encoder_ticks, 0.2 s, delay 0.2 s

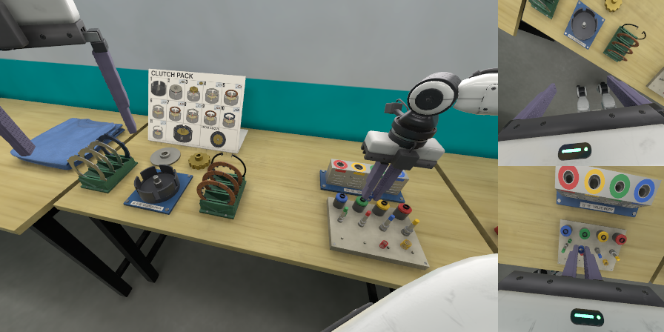R joints 20 109 -29 118 103 -74 56, 317 -463 122, 0 1 -100, -62 -79 -1, 14. L joints 129 15 -108 68 -53 98 -130, 493 87 350, 0 0 -100, 0 -100 0, 128. Torso joints 319. Base. Camera 146 -36 516, 68 -32 -66, -43 -91 0
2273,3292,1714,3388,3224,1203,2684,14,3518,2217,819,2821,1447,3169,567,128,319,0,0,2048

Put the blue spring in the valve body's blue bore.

2256,3241,1734,3149,3225,1138,2480,9,3518,2217,819,2821,1447,3169,567,128,319,0,0,2048
